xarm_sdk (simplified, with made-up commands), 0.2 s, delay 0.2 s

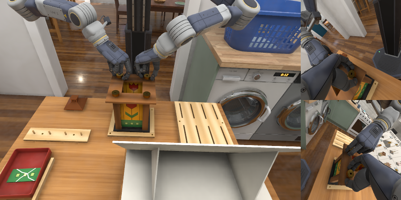R 391 -53 186, 0 -1 -100, 34 94 -1, 29, tips 15 24 124, 24 69 125, 6 69 125, -10 41 59, -22 40 53. L 393 58 187, 0 1 -100, 49 87 1, 28, tips 16 -25 124, 24 -68 125, 6 -68 125, -10 -41 58, -22 -41 53. Base. Camera 973 46 577, -74 4 -67, 0 100 6
right.set_servo_cartesian([391.5, -52.8, 186.2, -179.5, 0.4, 160.2])
right.set_gripper_position(259)
right.move_thumb(14.5, 24.5, 123.9)
right.move_index(24.1, 68.5, 124.7)
right.move_middle(6.1, 69.0, 124.8)
right.move_ring(-10.2, 41.3, 59.1)
right.move_little(-21.9, 40.2, 53.4)
left.set_servo_cartesian([392.6, 57.8, 187.3, 179.7, -0.1, 150.7])
left.set_gripper_position(250)
left.move_thumb(16.2, -25.1, 124.2)
left.move_index(24.4, -68.1, 125.3)
left.move_middle(5.9, -68.4, 124.7)
left.move_ring(-9.8, -40.5, 58.0)
left.move_little(-21.8, -40.6, 52.6)
base.move(0.0, 0.0, 0.0)

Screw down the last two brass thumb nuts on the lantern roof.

right.set_servo_cartesian([392.8, -52.3, 185.8, -179.9, 0.2, 203.0])
right.set_gripper_position(272)
right.move_thumb(14.5, 23.5, 124.0)
right.move_index(24.2, 68.7, 124.7)
right.move_middle(6.1, 69.5, 124.8)
right.move_ring(-10.2, 40.9, 61.8)
right.move_little(-21.0, 40.1, 56.0)
left.set_servo_cartesian([392.4, 58.0, 186.6, 179.5, -0.3, 193.3])
left.set_gripper_position(271)
left.move_thumb(15.2, -24.3, 124.2)
left.move_index(23.4, -69.6, 125.3)
left.move_middle(5.9, -69.5, 124.7)
left.move_ring(-9.8, -40.1, 62.9)
left.move_little(-20.7, -38.6, 57.7)
base.move(0.1, 0.2, 0.0)
